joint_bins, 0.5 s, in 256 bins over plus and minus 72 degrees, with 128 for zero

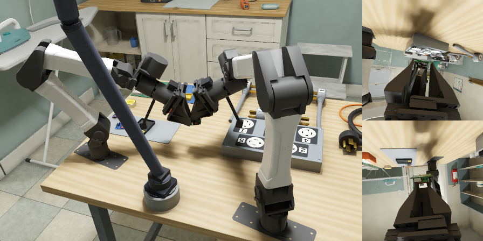R joints 43 1 115 33 35 -59, 240 29 133, -34 80 -49, -90 -43 -8, 19. L joints 52 -33 146 11 81 -7, 230 48 118, 39 -75 -54, 89 45 2, 41. Camera -502 -434 697, 69 48 -55, 53 -85 -7

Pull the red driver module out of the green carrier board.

128 131 122 134 125 130 53 136 128 129 131 141 126 105
